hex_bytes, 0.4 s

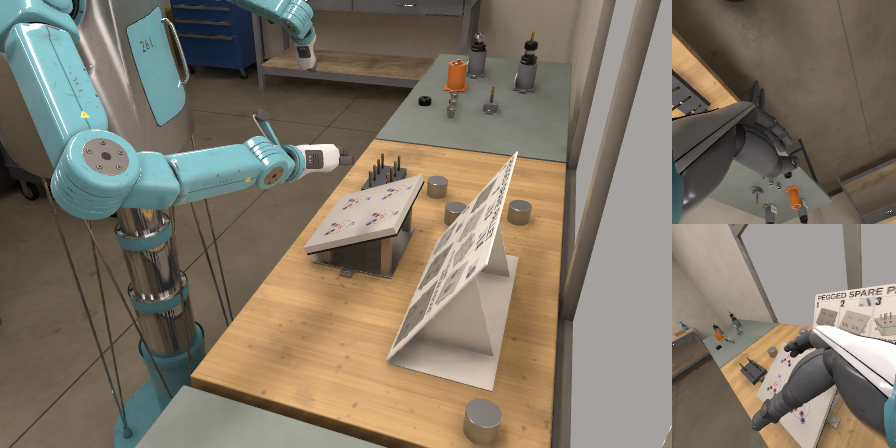R -50 484 1021, -10 47 88, 99 4 10, 96, tips 15 -12 123, 21 106 124, 4 106 125. L -87 442 1653, 18 19 97, -4 -98 20, 18, tips 15 -31 124, 21 -63 125, 4 -63 125. Base. Camera 1620, -1 53 85, 100 3 0

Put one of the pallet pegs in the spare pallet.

8008008008008008000008008008008008008008008008003697C43ACE9DCDD157D1B800800800800800800800800800800800800
